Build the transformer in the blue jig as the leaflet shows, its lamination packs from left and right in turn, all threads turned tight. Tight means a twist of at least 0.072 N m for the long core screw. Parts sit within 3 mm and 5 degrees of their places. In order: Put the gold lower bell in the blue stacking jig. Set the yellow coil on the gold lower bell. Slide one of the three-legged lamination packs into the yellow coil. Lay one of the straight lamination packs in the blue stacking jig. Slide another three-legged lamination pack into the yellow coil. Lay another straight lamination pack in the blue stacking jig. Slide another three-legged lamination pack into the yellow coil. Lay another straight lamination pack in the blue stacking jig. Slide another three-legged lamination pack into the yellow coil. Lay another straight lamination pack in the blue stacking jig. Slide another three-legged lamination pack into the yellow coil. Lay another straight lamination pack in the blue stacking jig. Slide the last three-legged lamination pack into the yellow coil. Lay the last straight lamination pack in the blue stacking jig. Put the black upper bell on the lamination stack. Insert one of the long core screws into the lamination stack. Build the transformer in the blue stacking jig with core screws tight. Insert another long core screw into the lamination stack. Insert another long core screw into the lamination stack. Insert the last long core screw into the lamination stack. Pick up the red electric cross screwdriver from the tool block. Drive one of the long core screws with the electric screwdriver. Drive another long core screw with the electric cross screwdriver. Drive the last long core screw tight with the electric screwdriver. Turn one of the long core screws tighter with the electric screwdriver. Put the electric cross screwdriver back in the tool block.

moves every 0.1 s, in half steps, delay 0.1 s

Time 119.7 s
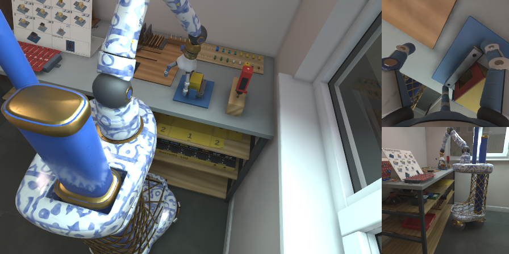C551 R502678463480598505595521477138t500429647i570540646m431540647e469557429

R501500504
R501498504
hold
hold
Rm501499501
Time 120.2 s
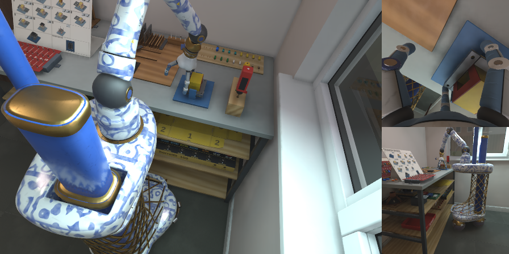C551 R502678464480598505595521477139t500429647i569540647m430540647e469557430

R500500500
Rm502498502
R497500495499500498500m503498502
R492500491498500497500m504499501
R486502493496500491500m503500500
R483504499497498485500m499501499
R481506503497498481500
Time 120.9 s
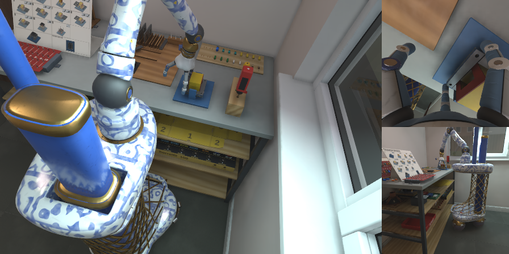C551 R499679463486599503596515477136t500429647i569540647m433539648e465556429

R479504504495498477500
R483504504495498482500
R488502503497498485500
R496502501
hold
